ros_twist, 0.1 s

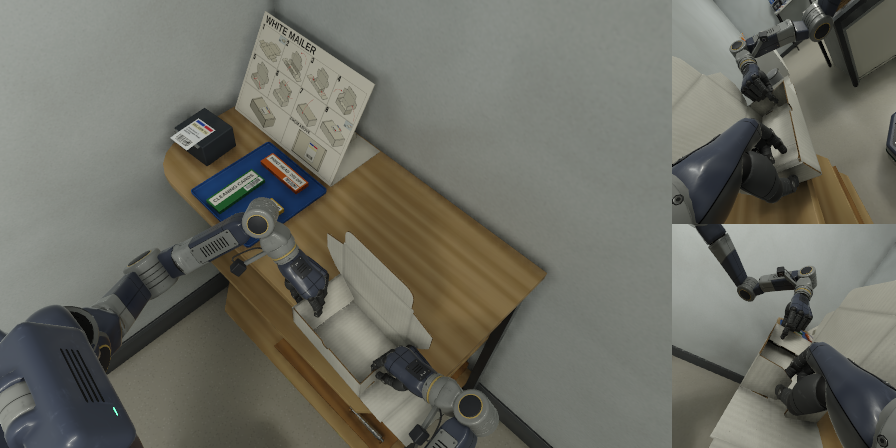R 515 -122 883, -14 48 -87, 9 88 47, 0, tips 16 44 122, 17 56 125, 6 45 63, -10 43 55, -22 42 51. L 504 89 905, 1 -8 -100, -11 99 -8, 21, tips 15 -23 125, 15 -74 126, 6 -44 72, -10 -41 63, -22 -39 57. Base. Camera 138 -393 2019, 41 43 -80, 73 -68 0

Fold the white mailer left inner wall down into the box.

right_twist: {linear: {x: 0.000, y: 0.000, z: 0.000}, angular: {x: 0.00, y: 0.00, z: 0.00}}
right_gripper: {position: 0.000}
right_thumb: {thumb_x: 0.000, thumb_y: 0.000, thumb_z: 0.000}
right_index: {index_x: 0.000, index_y: 0.000, index_z: 0.000}
right_middle: {middle_x: 0.000, middle_y: 0.000, middle_z: 0.000}
right_ring: {ring_x: 0.000, ring_y: 0.000, ring_z: 0.000}
right_little: {little_x: 0.000, little_y: 0.000, little_z: 0.000}
left_twist: {linear: {x: 0.000, y: 0.000, z: 0.000}, angular: {x: 0.00, y: 0.00, z: 0.00}}
left_gripper: {position: 0.020}
left_thumb: {thumb_x: 0.000, thumb_y: 0.000, thumb_z: 0.000}
left_index: {index_x: -0.001, index_y: 0.005, index_z: -0.009}
left_middle: {middle_x: 0.000, middle_y: 0.000, middle_z: 0.000}
left_ring: {ring_x: 0.000, ring_y: 0.000, ring_z: 0.000}
left_little: {little_x: 0.000, little_y: 0.000, little_z: 0.000}
cmd_vel: {linear: {x: 0.000, y: 0.000}, angular: {z: 0.00}}
